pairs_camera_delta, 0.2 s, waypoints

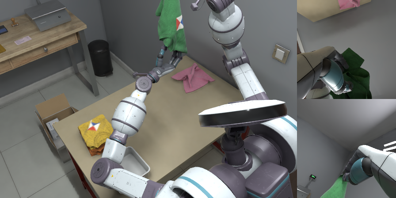R 110 -508 1165, -48 -19 86, -30 -89 -36, 0, tips 20 46 154, 27 63 155, 6 59 153. L 117 -262 1406, 29 -94 -17, -77 -13 -62, 47, tips 21 -25 153, 30 -92 155, 6 -92 155. Base. Camera 1307, -5 -71 -70

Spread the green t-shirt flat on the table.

R: position x=+0 y=+0 z=+0 rotation rx=+0.3 ry=+0.2 rz=-0.2 thumb thumb_x=+5 thumb_y=+31 thumb_z=-12 index index_x=+2 index_y=-20 index_z=-8 middle middle_x=+1 middle_y=-6 middle_z=-4 | L: position x=+1 y=-6 z=-1 grip=-19 thumb thumb_x=+0 thumb_y=-8 thumb_z=+0 index index_x=+0 index_y=+10 index_z=+0 middle middle_x=+0 middle_y=+12 middle_z=+0 | base forward=+0 left=+0 turn_left=+0.0
